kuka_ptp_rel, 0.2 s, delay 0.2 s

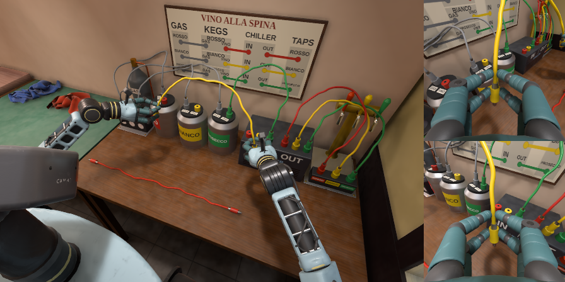R joints 31 56 -27 119 47 -45 102, 597 -196 264, 84 40 -37, 48 -87 15, 3, tips 18 -11 130, 19 8 130, -19 12 131, -19 -14 131. L joints 33 52 -17 112 72 -50 78, 596 200 308, 75 -57 -35, -63 -76 -12, 3, tips 19 11 130, 19 -8 130, -19 -12 131, -19 14 131. Torso joints 687. Base. Camera 48 -255 806, 66 27 -70, 37 -93 -1

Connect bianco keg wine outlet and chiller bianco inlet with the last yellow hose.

R: PTP_REL {A1 1.38, A2 -8.95, A3 -0.01, A4 -5.59, A5 -13.20, A6 -0.38, A7 5.17}
R: GRIP(0.0)
L: PTP_REL {A1 3.46, A2 -11.38, A3 -3.57, A4 -6.78, A5 -19.33, A6 -1.86, A7 8.87}
L: GRIP(0.0)
